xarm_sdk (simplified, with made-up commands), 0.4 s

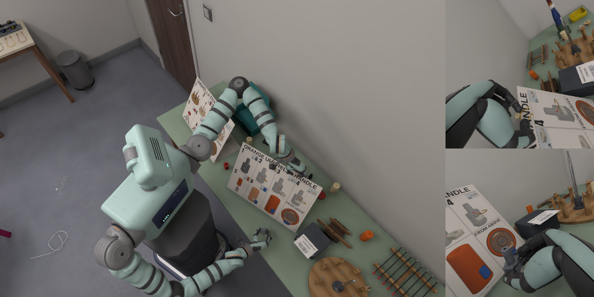R 400 195 84, -27 89 -36, 96 29 -1, 21, tips 13 22 104, 17 55 105, 3 56 105. L 416 414 310, 4 -3 -100, -97 -24 -3, 7, tips 15 -25 91, 15 -51 92, 5 -38 54. Base. Camera 494 -172 1382, -33 42 -84, 83 55 -5
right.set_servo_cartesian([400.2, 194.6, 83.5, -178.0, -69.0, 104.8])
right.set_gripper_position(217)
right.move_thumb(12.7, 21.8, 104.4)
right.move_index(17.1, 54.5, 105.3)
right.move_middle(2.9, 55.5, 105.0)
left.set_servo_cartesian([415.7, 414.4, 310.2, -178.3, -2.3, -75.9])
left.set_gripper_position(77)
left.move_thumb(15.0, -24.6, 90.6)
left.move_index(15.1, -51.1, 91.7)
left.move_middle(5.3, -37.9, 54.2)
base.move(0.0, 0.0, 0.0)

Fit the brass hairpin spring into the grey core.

right.set_gripper_position(63)
right.move_thumb(14.9, 40.5, 98.4)
right.move_index(17.1, 40.9, 100.1)
right.move_middle(3.5, 50.4, 103.1)
left.set_servo_cartesian([413.7, 354.8, 262.5, -178.7, -3.3, -73.1])
left.set_gripper_position(0)
left.move_thumb(15.0, -28.6, 88.6)
left.move_index(15.9, -46.4, 89.6)
left.move_middle(5.3, -37.4, 54.8)
